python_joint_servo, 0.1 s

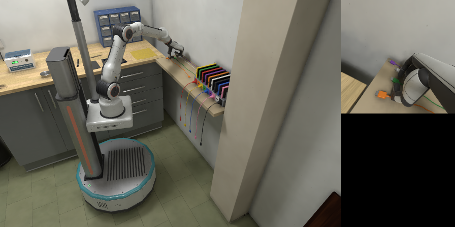R joints -46 27 86 -33 35 40, 595 519 909, 0 16 -99, 96 28 5, 11, tips 24 44 154, 25 89 157, 9 62 105, -14 57 94, -30 55 84. Torso joints 392. Base. Camera 241 -1273 1728, 13 78 -61, 98 -18 -1
arm.servo_j([-0.795, 0.465, 1.500, -0.578, 0.619, 0.695])
arm.gripper.move(0.011)
arm.move_thumb(0.024, 0.044, 0.154)
arm.move_index(0.025, 0.089, 0.157)
arm.move_middle(0.009, 0.062, 0.105)
arm.move_ring(-0.014, 0.057, 0.094)
arm.move_little(-0.030, 0.055, 0.084)
torso.move(0.392)
base.move(0.000, 0.000, 0.000)

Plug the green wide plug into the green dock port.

arm.servo_j([-0.795, 0.474, 1.506, -0.594, 0.607, 0.723])
arm.gripper.move(0.005)
arm.move_thumb(0.025, 0.046, 0.154)
arm.move_index(0.025, 0.087, 0.155)
arm.move_middle(0.009, 0.062, 0.103)
arm.move_ring(-0.014, 0.057, 0.092)
arm.move_little(-0.030, 0.056, 0.084)
